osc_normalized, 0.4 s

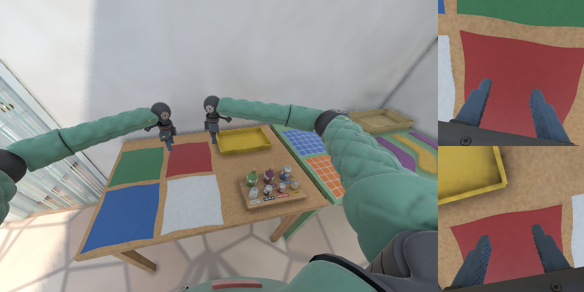R 789 -121 156, 0 1 -100, -100 4 0, 52. L 794 119 145, 1 0 -100, 99 -15 1, 49. Base. Head -12 42. Camera 148 -17 694, 72 -15 -68, -21 -98 0

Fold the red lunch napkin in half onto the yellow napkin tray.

[0.114, 0.196, -0.356, -0.014, 0.008, 0.001, 0.11, 0.145, 0.132, -0.303, -0.020, 0.012, 0.144, 0.11, 0.000, 0.000, 0.000, 0.000, 0.000]
